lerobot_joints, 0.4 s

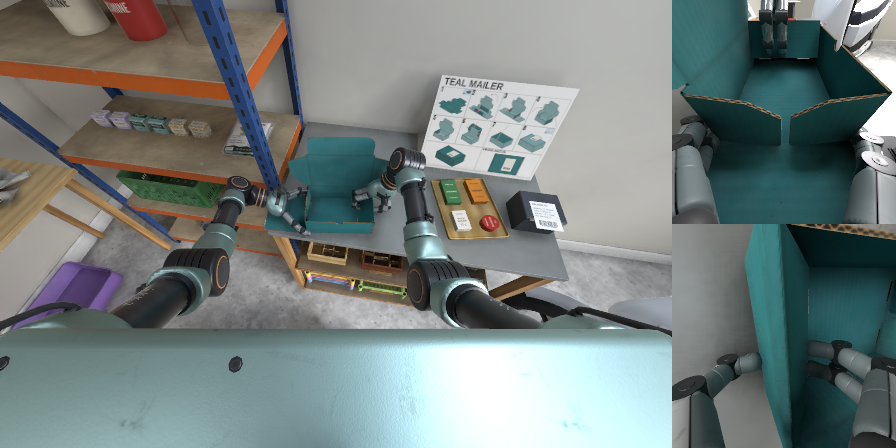R joints 28 -7 70 16 -96 -83, 565 -98 20, 1 37 -93, 3 93 37, 43, tips 0 -30 130, 12 29 131, -12 29 131. L joints 32 6 41 68 -88 -20, 555 90 15, -2 -89 -45, -100 5 -5, 126, tips 0 81 142, 12 -79 143, -12 -77 144. Torso joints 703. Base. Head 0 60. Camera 119 0 687, 50 0 -87, 0 -100 0
{"right_j1.pos": 27.7, "right_j2.pos": -6.7, "right_j3.pos": 70.3, "right_j4.pos": 15.8, "right_j5.pos": -96.0, "right_j6.pos": -83.0, "right_grip.pos": 34, "right_thumb_x.pos": 0.0, "right_thumb_y.pos": -30.4, "right_thumb_z.pos": 129.5, "right_index_x.pos": 11.5, "right_index_y.pos": 29.3, "right_index_z.pos": 131.2, "right_middle_x.pos": -11.5, "right_middle_y.pos": 29.1, "right_middle_z.pos": 130.8, "left_j1.pos": 32.2, "left_j2.pos": 6.2, "left_j3.pos": 41.3, "left_j4.pos": 68.2, "left_j5.pos": -88.0, "left_j6.pos": -20.5, "left_grip.pos": 100, "left_thumb_x.pos": 0.0, "left_thumb_y.pos": 80.8, "left_thumb_z.pos": 141.8, "left_index_x.pos": 11.5, "left_index_y.pos": -78.6, "left_index_z.pos": 142.5, "left_middle_x.pos": -11.5, "left_middle_y.pos": -77.5, "left_middle_z.pos": 143.6, "t1.pos": 702.7, "forward.pos": 0.0, "left.pos": 0.0, "turn_left.pos": 0.0, "pan.pos": 0.1, "tilt.pos": 60.0}

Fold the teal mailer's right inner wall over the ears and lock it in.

{"right_j1.pos": 27.7, "right_j2.pos": -5.9, "right_j3.pos": 69.5, "right_j4.pos": 16.8, "right_j5.pos": -95.5, "right_j6.pos": -83.6, "right_grip.pos": 12, "right_thumb_x.pos": 0.0, "right_thumb_y.pos": -14.8, "right_thumb_z.pos": 123.6, "right_index_x.pos": 11.5, "right_index_y.pos": 16.8, "right_index_z.pos": 126.8, "right_middle_x.pos": -11.5, "right_middle_y.pos": 16.5, "right_middle_z.pos": 126.4, "left_j1.pos": 32.0, "left_j2.pos": 6.1, "left_j3.pos": 41.2, "left_j4.pos": 68.1, "left_j5.pos": -87.7, "left_j6.pos": -20.9, "left_grip.pos": 100, "left_thumb_x.pos": 0.0, "left_thumb_y.pos": 60.4, "left_thumb_z.pos": 148.9, "left_index_x.pos": 11.5, "left_index_y.pos": -60.3, "left_index_z.pos": 148.7, "left_middle_x.pos": -11.5, "left_middle_y.pos": -64.9, "left_middle_z.pos": 147.9, "t1.pos": 702.4, "forward.pos": 0.0, "left.pos": 0.1, "turn_left.pos": 0.0, "pan.pos": 0.1, "tilt.pos": 60.0}
